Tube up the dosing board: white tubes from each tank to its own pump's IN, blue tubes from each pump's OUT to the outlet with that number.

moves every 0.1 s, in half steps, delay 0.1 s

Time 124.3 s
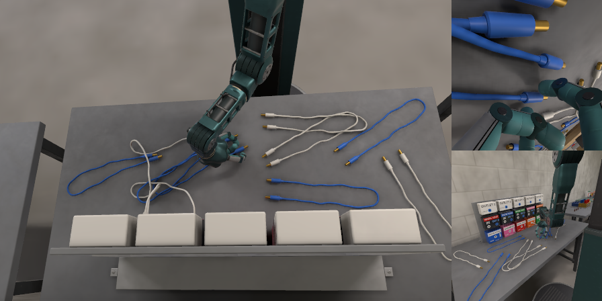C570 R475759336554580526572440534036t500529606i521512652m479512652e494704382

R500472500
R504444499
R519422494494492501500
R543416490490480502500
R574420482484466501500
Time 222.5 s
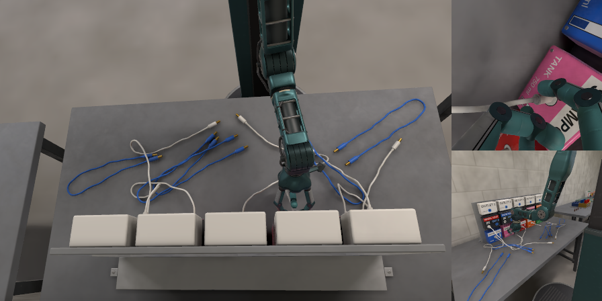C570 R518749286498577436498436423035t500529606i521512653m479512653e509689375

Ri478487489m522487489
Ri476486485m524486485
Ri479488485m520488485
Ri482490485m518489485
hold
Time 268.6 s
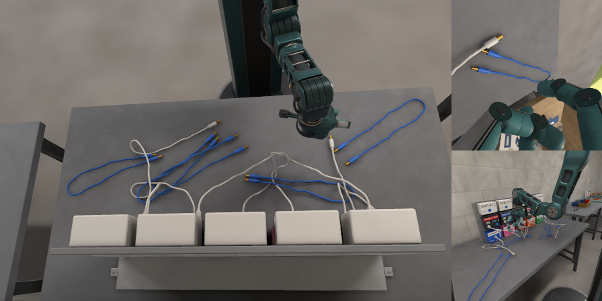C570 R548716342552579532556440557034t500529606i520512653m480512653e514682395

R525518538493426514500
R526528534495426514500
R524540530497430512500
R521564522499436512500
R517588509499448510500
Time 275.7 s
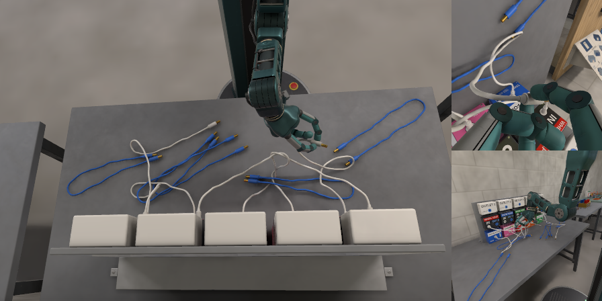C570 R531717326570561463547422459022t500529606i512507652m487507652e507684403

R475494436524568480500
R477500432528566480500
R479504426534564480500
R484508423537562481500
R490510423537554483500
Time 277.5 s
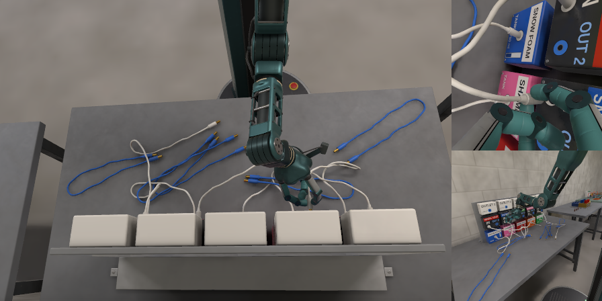C570 R527720288541571442471450418022t500529606i512507652m487507652e504672372

R500502494
R501502486502500500500
R501502484
R499502488
R499500490
R499498492
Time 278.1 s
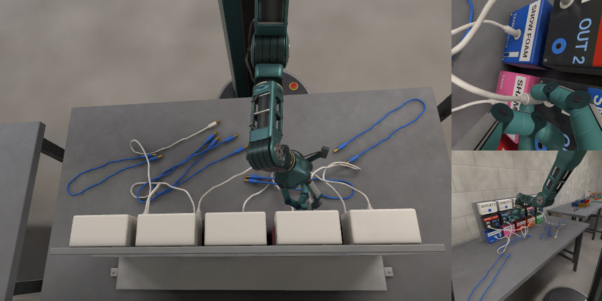C570 R527721285541571443471451418022t500529607i512507652m487507652e504670369

R501500492
R501500492
R501500492
hold
hold
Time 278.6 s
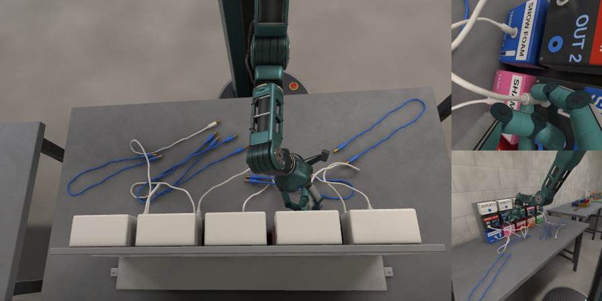C570 R527721283541571443471451418022t500529606i512507652m487507652e504668367

hold
hold
hold
hold
hold
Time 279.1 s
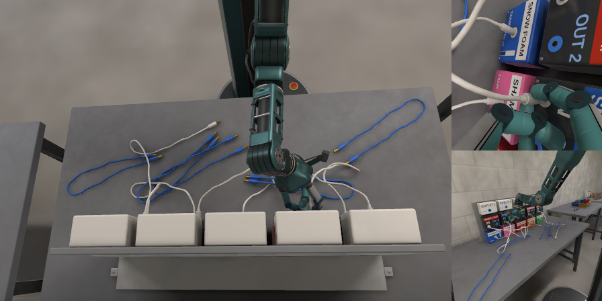C570 R527721283541571443471451418022t500529607i512507652m487507652e504669367

R498500494
R499500488
R499500482
R499500484
R499500490
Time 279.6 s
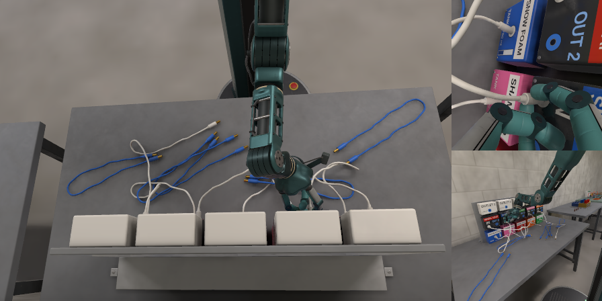C570 R527721281541571443471451418022t500529606i512507652m487507652e504667365

R499498492500500500500
hold
hold
hold
hold
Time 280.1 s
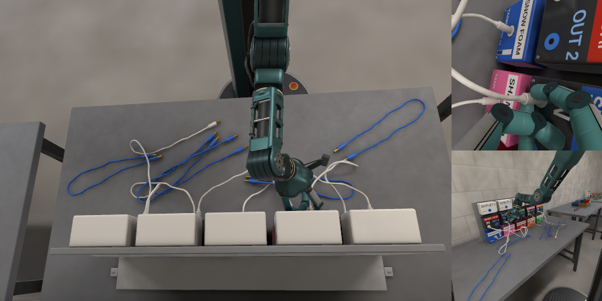C570 R527721281541572444472451417022t500529606i512507651m488507651e504666364

Rt500499497i502501499m498501499
Rt500500498i507504499m493504499
Ri507504499
R500502500t500500501i508505500m492504500
Rt500500501i505503501m495503501
Rt500500502i502501502m498501502
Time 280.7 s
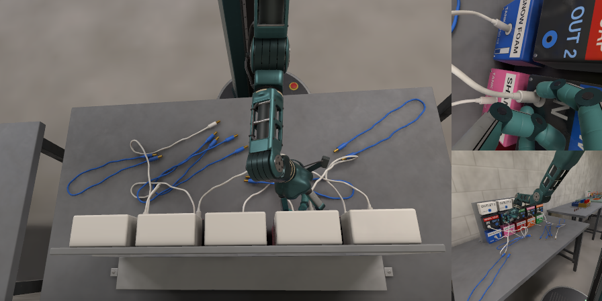C570 R527721280541571443472451418034t500529605i520512650m480512650e504666363

hold
Ri499499501m501499501
hold
hold
R501502510
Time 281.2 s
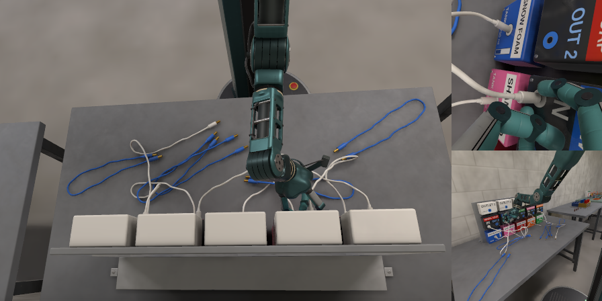C570 R527721280541571443472451418035t500529607i521512652m479512652e504666364

R502502522
R502504530
R502504530
R501502518
R502500506
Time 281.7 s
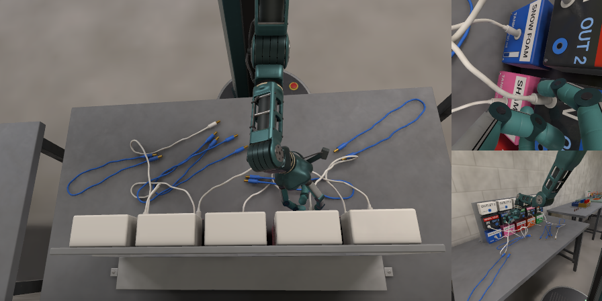C570 R527721286541571443472451418035t500529607i521512652m479512652e504670370

hold
hold
R500500500i492495500m508495500
Ri479488490m521488490
Ri476486486m524486486
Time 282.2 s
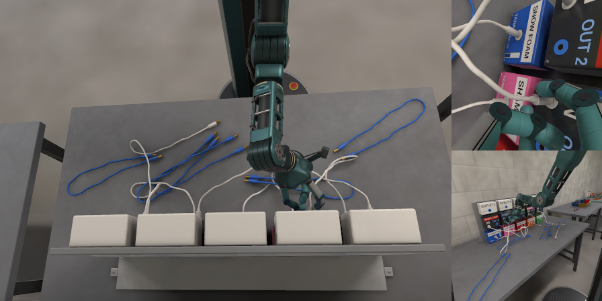C570 R527721286541571443472451418028t500529607i516509652m483510652e504670370

Ri479488484m521488484
Ri482489485m518489485
hold
hold
hold
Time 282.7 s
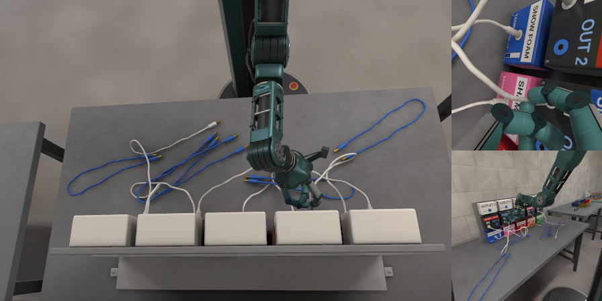C570 R527721286541571443472451418016t500529607i509505648m491505648e504670370

hold
R499500490
R499500480
R500500474
R500498470i479488482m521488482
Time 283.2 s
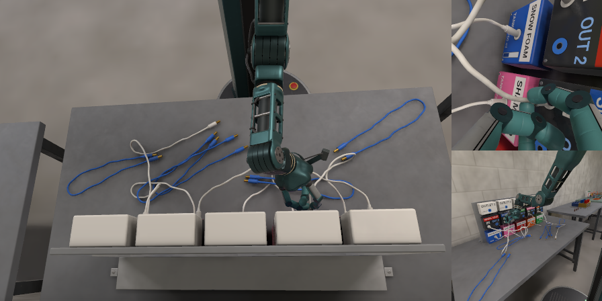C570 R527722284542572444472452417016t500529607i508505647m491505647e504669368

R499498462
R499498454
R497498454
hold
hold
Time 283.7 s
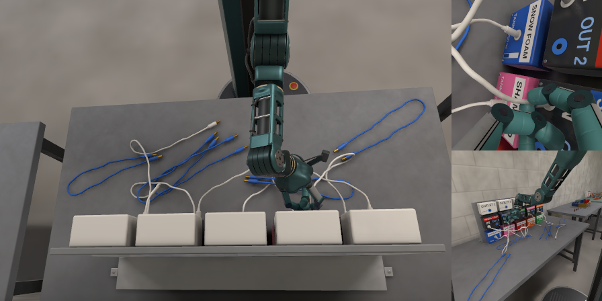C570 R528722284542572445472453416016t500529607i508505645m491505645e504666364

R496498470
R497498482
R496498494
R498496502
R498498506
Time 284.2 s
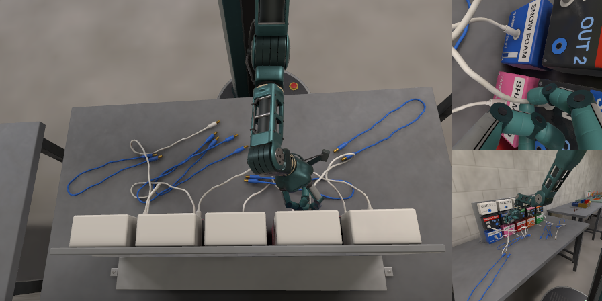C570 R528722284541572444472451417016t500529607i508505646m491505645e504668367

R497498508i479488483
Rm521488483
hold
hold
Ri498499503m502499503
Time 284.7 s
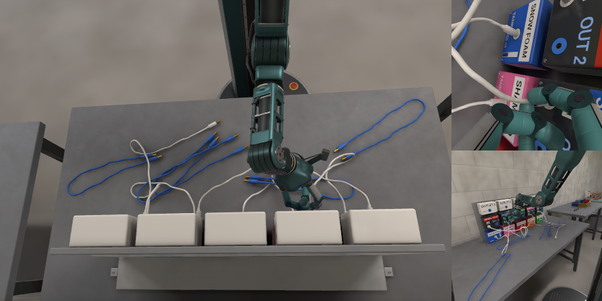C570 R527722284541571443472451418016t500529607i508505646m491505646e504670368

Ri512507507m488507507
hold
hold
hold
hold
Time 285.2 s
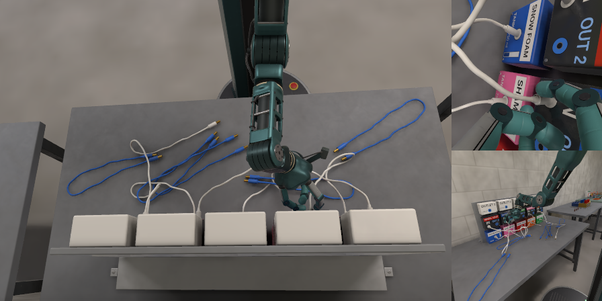C570 R527721285541571443472451418034t500529607i520511653m480512652e504670369

hold
hold
hold
hold
hold
hold
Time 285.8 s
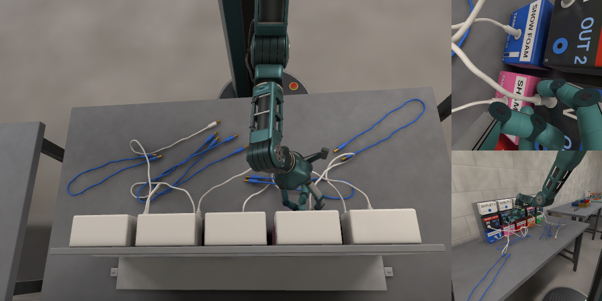C570 R527721285541571443472451418034t500529607i520512653m480512653e504670369

R495488512
R486476523
R475468534494498500500
R465466544486494499500
R450470557474486500500
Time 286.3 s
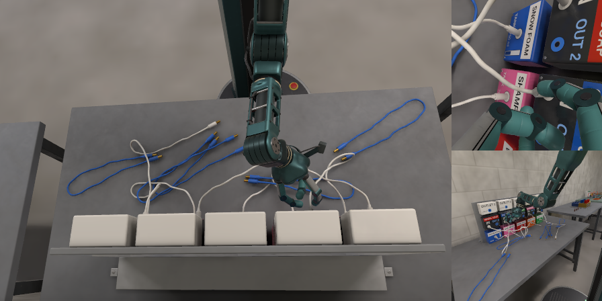C570 R524717289541571443472450418034t500529607i520512653m480512653e503672373

R435474563464478505500
R429480569459472511500
R427486569459470515500
R429494567465468519500
R431498563470466524500
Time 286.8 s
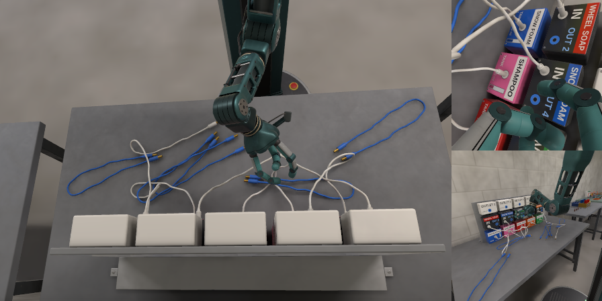C570 R507710307551553432494424436034t500529607i520512653m480512653e499682396

R433502561474464526500
R436506560478462526500
R436508558484460527500
R436508556486458529500
R438510556488456529500
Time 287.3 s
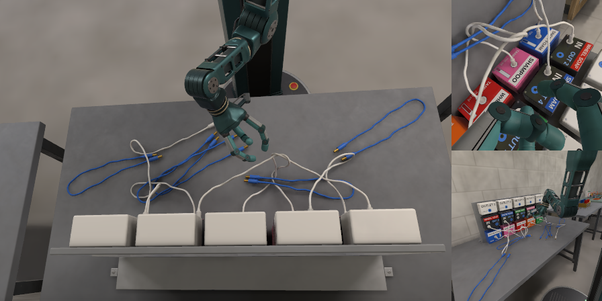C570 R491711321560552439527415454034t500529607i520512653m480512653e497683401

R438514556492454527500
R438518556496452526500
R438520556498450526500
R440524558500448526500
R440528556502444524500
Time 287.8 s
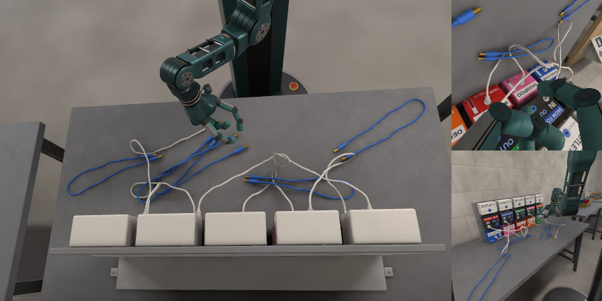C570 R474716338567565464563425482034t500529607i520512653m480512653e490681400

R440534556507442521500
R438540556509440519500
R438552556509436515500
R442562554511436513500
R453566545511446509500
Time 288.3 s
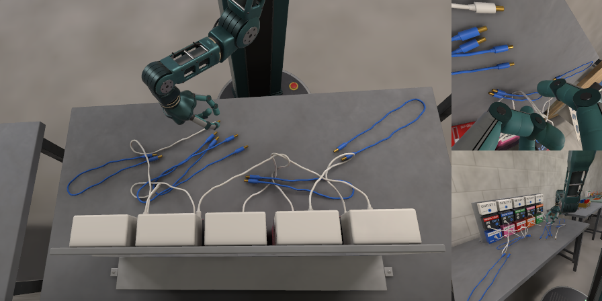C570 R457727354565576504575435516034t500529607i520512653m480512653e483678396

R465566534510458507500
R480560521506474504500
R489552509502486502500
R498544502500496502500
R500534500
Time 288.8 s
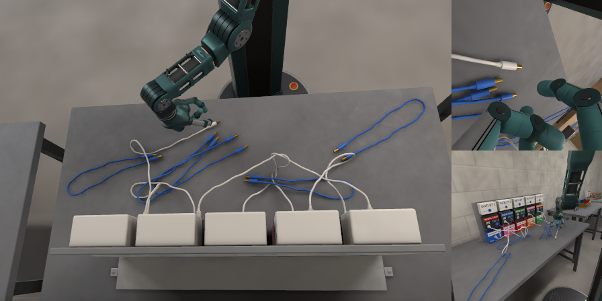C570 R451742361558577526570436532034t500529607i520512653m480512653e479676393

R502520500
hold
hold
hold
R502516498500494498500
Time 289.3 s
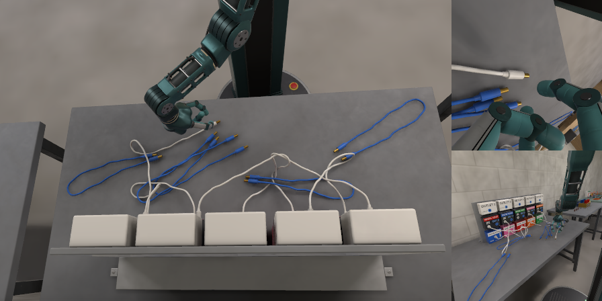C570 R451746361558578526571437532034t500529607i520512653m480512653e479676393

R504532496500488498500
R506542496502488498500
R504546498502492500500
R500542498500496500500
R500534500
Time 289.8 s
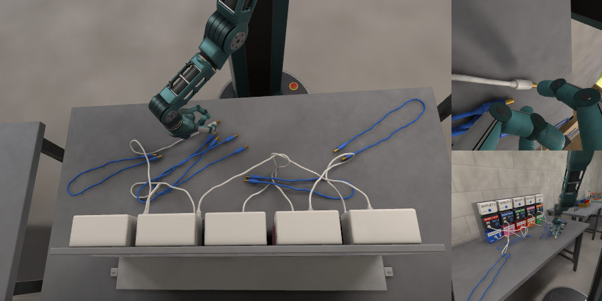C570 R452755360557576531567435536034t500529607i520512653m480512653e476673389

R500522500
R500516502
R500508500
hold
hold
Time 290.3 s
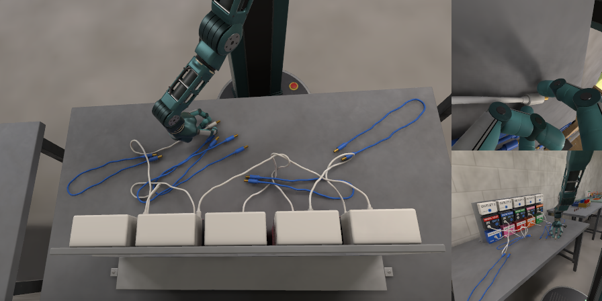C570 R452760360556577531567436537034t500529607i520512653m480512653e474672387

hold
hold
Ri493496501m507496501
Ri489494497m511494497
Ri487493496m512493496
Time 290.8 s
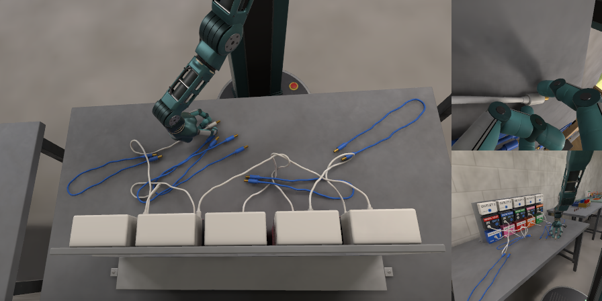C570 R452760360556577531567436537033t500529607i520511653m480511653e474672387

Ri490494495m511493495
Ri496497498m505496498
Ri498496499m503497499
Ri499496499m502497499
Ri499496499m501497499
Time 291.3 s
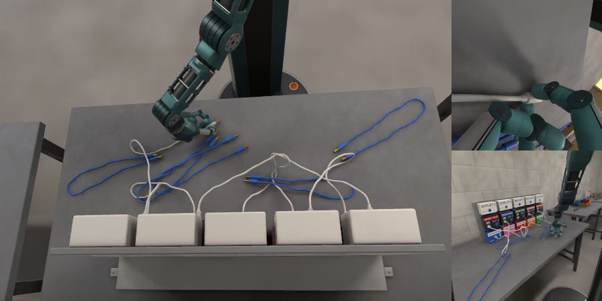C570 R452760360557576531567435537023t500529607i514508652m487507652e474672387

Ri500496499m500496499
Rt500500499i501495500m499496500
Rt500500498i501495500m499496500
Ri502495500m498496501
Ri503495500m497496501
R500496500t500500501i504495500m496496501
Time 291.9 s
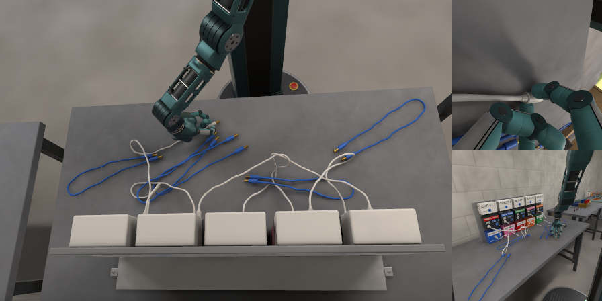C570 R452760360557576531567435537024t500529605i514508652m487507652e474672387

R500480500t500500502i503494500m495496501
R500458500i489494494m510494494
R500434500i489494495
R502428502
R502438500
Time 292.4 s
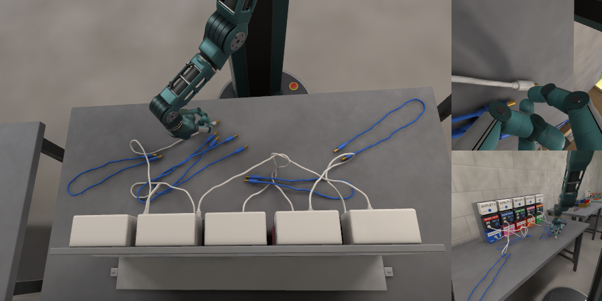C570 R451752360556577531567436537014t500529607i507504649m493504649e478675391

R500460500
R498482500t500500498
R500496500t500499497
hold
hold
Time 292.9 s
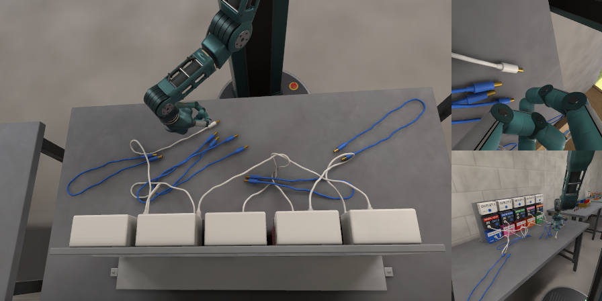C570 R452743360556577531567436537013t500529604i507504649m493504649e480676392

Ri510506503m490506503
Rt500501501m489506504
Ri511506502m489507503
Rt500501502i507504502m493504502
Rt500500502
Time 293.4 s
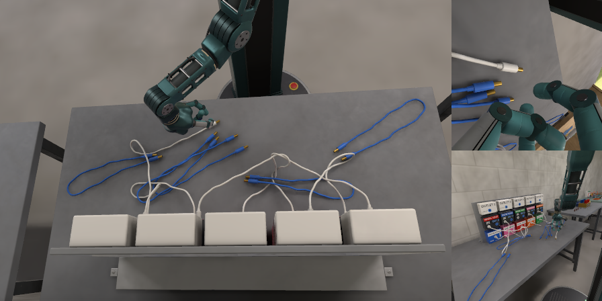C570 R452743360556577531567436537029t500529605i517510652m482510652e480676392

hold
Ri501501500
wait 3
R500516500
R498532500500498500500
R498546500
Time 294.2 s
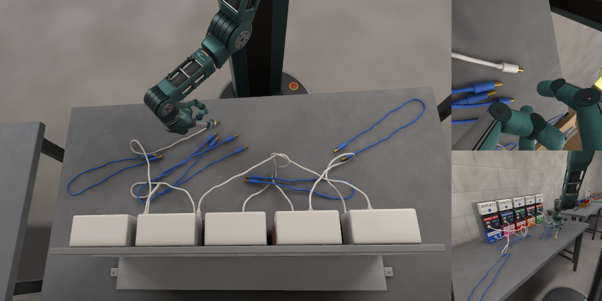C570 R452744360556577531567436537034t500529607i520512653m480512653e480676392

R498552500
R500548500
R498540500
R500532500
R500526500
